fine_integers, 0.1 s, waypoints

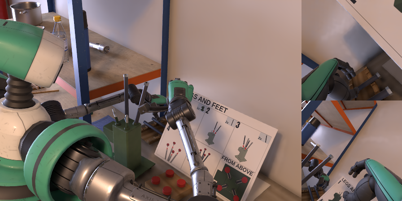R 532 -124 345, 53 47 -70, 58 41 71, 44, tips 15 17 124, 24 76 125, 6 76 125, -10 40 67, -21 39 60. L 762 101 81, 27 -2 -96, -95 16 -27, 28, tips 15 -26 124, 24 -68 125, 6 -69 125, -10 -41 66, -22 -39 60. Base. Camera -284 -741 897, 66 58 -48, 66 -75 1
53162,-12363,34466,11841,23808,10273,4417,1511,1712,12401,2368,7619,12539,608,7638,12486,-967,4017,6652,-2116,3904,5982,76223,10116,8087,-18920,22357,-2800,2781,1490,-2562,12401,2350,-6808,12508,637,-6878,12499,-992,-4073,6612,-2165,-3870,5967,0,0,0

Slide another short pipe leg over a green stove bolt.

53155,-12360,34465,11855,23747,10403,4447,1522,1682,12405,2366,7636,12541,606,7654,12491,-979,4001,6597,-2061,3858,5933,76376,10037,7590,-18907,22366,-2796,2794,1516,-2565,12381,2351,-6786,12509,619,-6889,12481,-993,-4078,6620,-2144,-3863,5961,-9,-71,-3
